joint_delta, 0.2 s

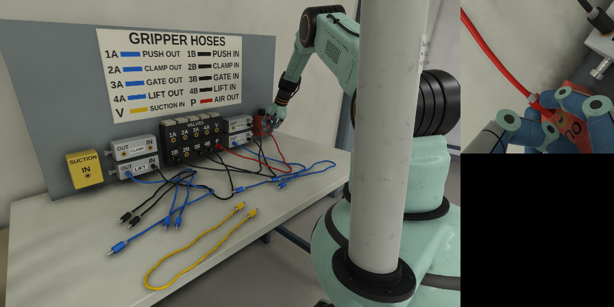R joints 35 53 67 27 39 -53, 590 -368 75, 36 1 -93, 93 0 36, 18, tips 0 27 99, 10 5 142, -13 2 144. Torso joints 281. Base. Camera -160 485 413, 72 -58 -37, -63 -78 -1

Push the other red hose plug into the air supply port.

R500499500501499500485t500500501i490498495m509500497 B500500500
